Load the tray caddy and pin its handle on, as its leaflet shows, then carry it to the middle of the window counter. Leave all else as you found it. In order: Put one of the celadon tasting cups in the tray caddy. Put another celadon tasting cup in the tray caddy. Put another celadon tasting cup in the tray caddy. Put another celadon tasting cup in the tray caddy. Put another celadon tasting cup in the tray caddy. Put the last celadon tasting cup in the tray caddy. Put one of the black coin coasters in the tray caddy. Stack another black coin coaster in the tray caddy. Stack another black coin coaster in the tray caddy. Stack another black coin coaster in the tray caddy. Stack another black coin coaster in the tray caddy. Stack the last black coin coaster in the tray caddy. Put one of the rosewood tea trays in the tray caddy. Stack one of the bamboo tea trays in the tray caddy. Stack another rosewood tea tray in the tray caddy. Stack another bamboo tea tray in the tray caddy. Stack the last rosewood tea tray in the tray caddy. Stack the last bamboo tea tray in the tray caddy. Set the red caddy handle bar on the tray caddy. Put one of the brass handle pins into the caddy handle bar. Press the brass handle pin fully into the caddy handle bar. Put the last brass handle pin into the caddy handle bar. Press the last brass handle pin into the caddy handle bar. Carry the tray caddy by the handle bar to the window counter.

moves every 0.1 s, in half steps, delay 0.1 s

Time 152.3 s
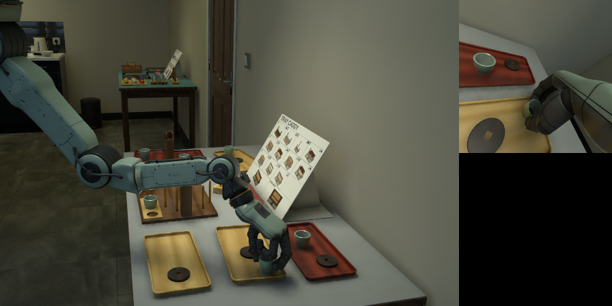C518 R527654498500600500587500451038t519527649i531584650m508585651r487548579e414603526

Rt501509498i499496499m500494498r500501497
Rt501513498m500494499r500500496
Rt501511498
Rt501511498i499495499m500494499r500500497
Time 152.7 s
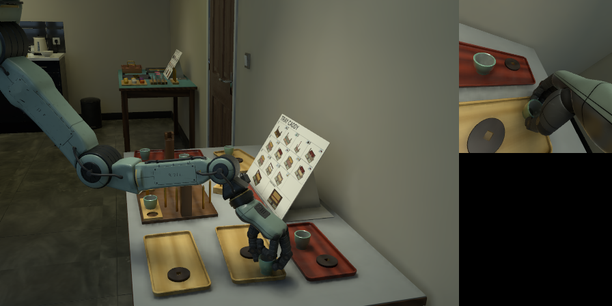C518 R527654498500600500587500451037t520527648i531583650m508584650r487549576e414603526

Rm500493498r500500497
Ri499494499r500500497
Rt500511498r500501497
Rr500501497
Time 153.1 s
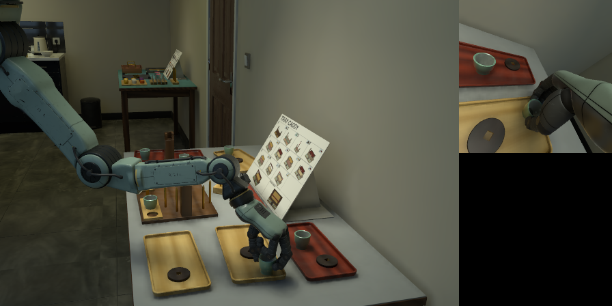C518 R527654498500600500587500451037t520527648i531583650m508584650r487548573e414603526

R497492502t500512498r500501497
R489470508r500501497
R473460523m499493498
R445472547t501514497i499493499m499492498r500501498
